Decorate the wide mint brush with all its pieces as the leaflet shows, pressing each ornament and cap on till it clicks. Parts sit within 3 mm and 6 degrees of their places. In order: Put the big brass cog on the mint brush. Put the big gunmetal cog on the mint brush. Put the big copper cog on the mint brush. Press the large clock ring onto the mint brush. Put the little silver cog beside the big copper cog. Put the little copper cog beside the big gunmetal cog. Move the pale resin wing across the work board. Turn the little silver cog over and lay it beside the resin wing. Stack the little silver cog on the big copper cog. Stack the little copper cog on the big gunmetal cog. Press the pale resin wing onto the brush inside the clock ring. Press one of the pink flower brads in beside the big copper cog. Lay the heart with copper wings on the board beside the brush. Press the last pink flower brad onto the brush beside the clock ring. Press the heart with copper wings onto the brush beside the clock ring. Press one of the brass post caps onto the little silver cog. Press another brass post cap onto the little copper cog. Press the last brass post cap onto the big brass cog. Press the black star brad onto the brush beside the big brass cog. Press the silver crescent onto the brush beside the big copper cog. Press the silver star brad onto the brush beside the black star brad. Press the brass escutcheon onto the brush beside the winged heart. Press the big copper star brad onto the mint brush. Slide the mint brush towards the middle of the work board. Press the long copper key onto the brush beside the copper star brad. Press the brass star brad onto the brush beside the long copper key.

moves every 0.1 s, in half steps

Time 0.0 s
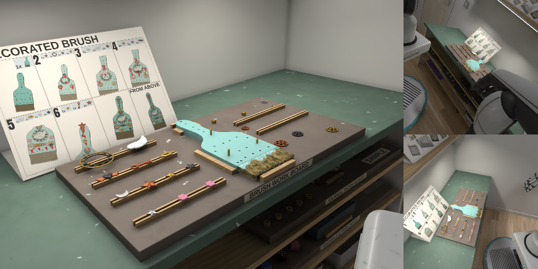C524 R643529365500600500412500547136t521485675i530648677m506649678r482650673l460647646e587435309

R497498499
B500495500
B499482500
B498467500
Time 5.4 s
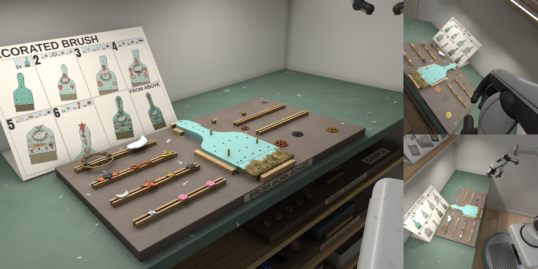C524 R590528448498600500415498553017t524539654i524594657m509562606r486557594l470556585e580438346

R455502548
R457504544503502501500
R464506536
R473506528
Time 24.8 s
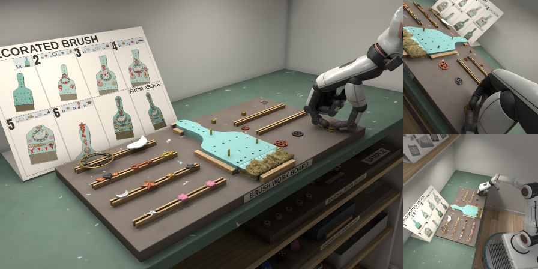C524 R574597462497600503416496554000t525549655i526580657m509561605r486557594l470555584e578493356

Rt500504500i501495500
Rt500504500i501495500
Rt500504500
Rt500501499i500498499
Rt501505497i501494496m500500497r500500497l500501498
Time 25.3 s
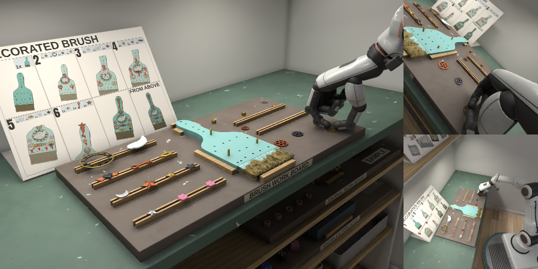C524 R574597462497600503416496554000t524552655i527577658m509561605r486557594l470555584e578493356

Rt501509495i501491494m500500495r500500496l501500496
Rt501511495i501490494r500500496l501501496
Ri502489494m500500495r500500496l501501496
Rt501509496i502492496m500500497l500500498
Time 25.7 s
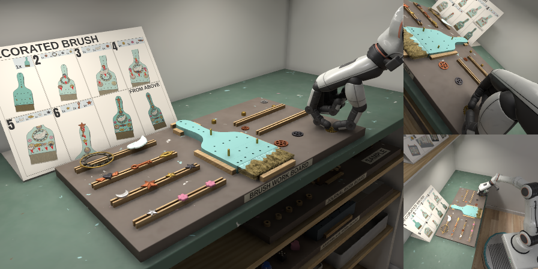C524 R574597462497600503416496554000t524552655i526577657m509562599r486557589l470557580e578493356

Rt501503499i501497499m500500501r500500501l500499501
Rt500499500i499501500m500500503l500499502
Rt500498500i499502500
Rt500497500i499503500r500500501
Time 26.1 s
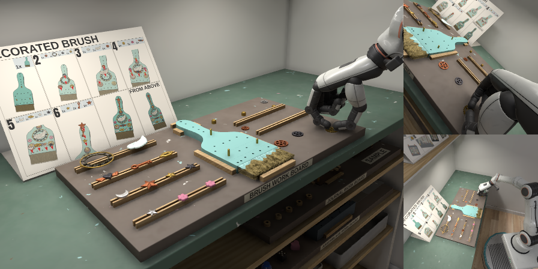C524 R574597462497600503416496554000t524551655i526577657m509561600r486557590l470556581e578493356

R499498498t500497500i500503500
Rt500494500i499508500m500500501r500500501l500500501
Rt500490500i498515499m500500503r500500502l500500502
Rt500489501i498514500r500500503l500500503
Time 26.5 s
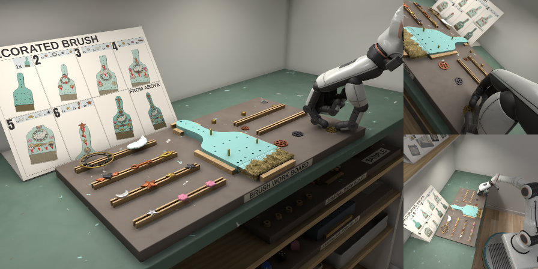C524 R574597462497600503416496554008t524545655i525586657m509562602r486557591l470556582e578493356

Rt500494500i499508500m500500503
Rt500499499
Rt500501499
Rm500500501l501500501
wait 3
R499496498
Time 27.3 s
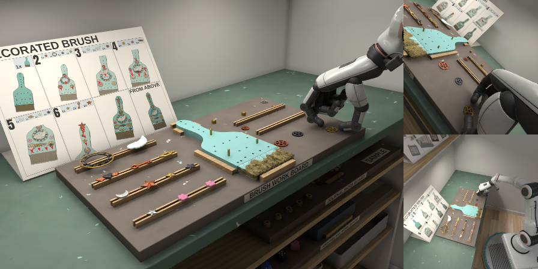C524 R574597462497600503416496554017t524539655i524594657m509561605r486557594l470556585e578493356

R499488498
R500478500
R501468502499500498500
R502466503
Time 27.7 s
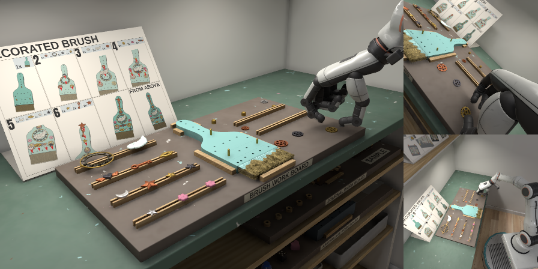C524 R575593462498600502416497554017t524539655i524594657m509561605r486557594l470556585e578492355

R503482505
R505502504
R501508502
hold
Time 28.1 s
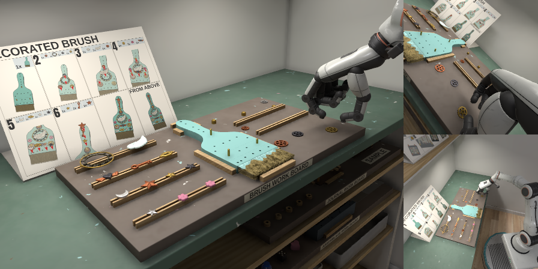C524 R575592463498600502416497554017t524539655i524594657m509561605r486557594l470556585e578493356

hold
hold
R498508494
R499514491
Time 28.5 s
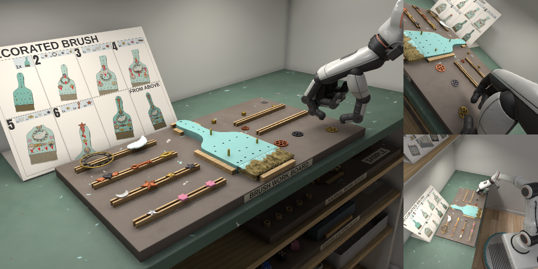C524 R575593462498600502416497554017t524539655i524594657m509561605r486557594l470556585e578493356

R498518489
R498516489
R498514494
R498510497
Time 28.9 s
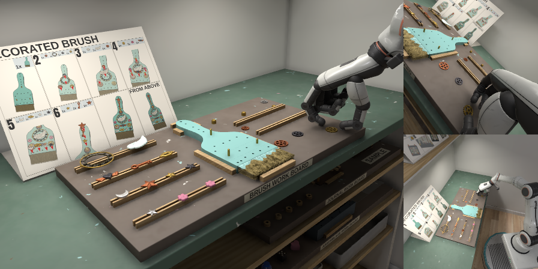C524 R575596461498600502416497554017t524539655i524594657m509561605r486557594l470556585e578493356

R499510498
R499506498
hold
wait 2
R499496498501500502500
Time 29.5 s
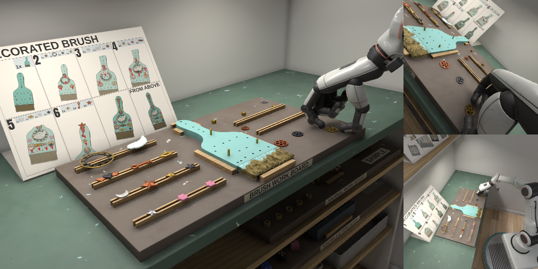C524 R575598461498600502416497554017t524539655i524594657m509561605r486557594l470556585e578493356

Rt500502500i500497500
R502496499t500505500i500495500
Ri500495500
R499498498i501495500
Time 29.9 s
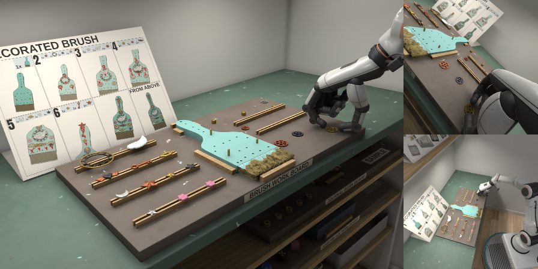C524 R575597461497600503416496554011t524543655i525590657m509561605r486557594l470556585e578493356

Rt500502500i501495500
R499498498t500502500i501495500
Rt500502500i500495500
Rt500500499i500498499
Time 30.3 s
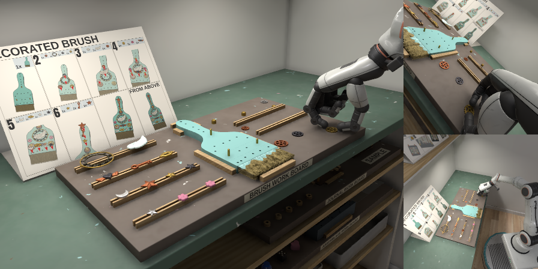C524 R575597461497600503416496554008t524545655i525586657m509561605r486557594l470556585e578493356

Rt501503498i501497498m500500497r499501497l500500498
Rt501506497i501494497m500500496r499500496l500500496
Rm500500495r500500496
Rt499499501i499501501m500500499r500500499l501500500
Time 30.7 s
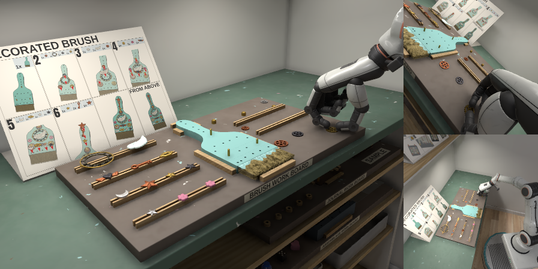C524 R575597461497600503416496554000t525549653i526580655m509561601r486557590l470556581e578493356

Rt500502502i500498502m500500504r500500504l500500503
Rt500502502
Rt500505501i500496501
Rt500505500i501495500
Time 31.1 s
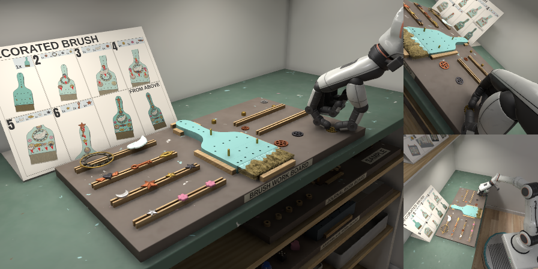C524 R575597461497600503416496554000t525551655i526579657m509561605r486557594l469556584e578493356

Rt500505500i501495500
Rt500497500i499506500
Rt500490499i498513499
Rt500482501i497521498
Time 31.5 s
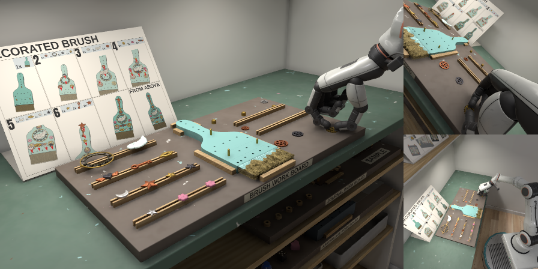C524 R575597461497600503416496554000t525552655i526580657m509561605r486557594l469556584e578493356

Rt499487500i497518498
Rt499492501i499506499
Rt500500499i500498501
Rt500502499i500495501
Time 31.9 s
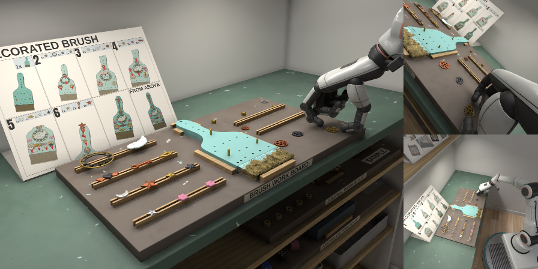C524 R575597461497600502416496554021t524537655i524597656m509561605r486557594l469556584e578493356

Ri500497501
R499494498
R499486498
R500476500
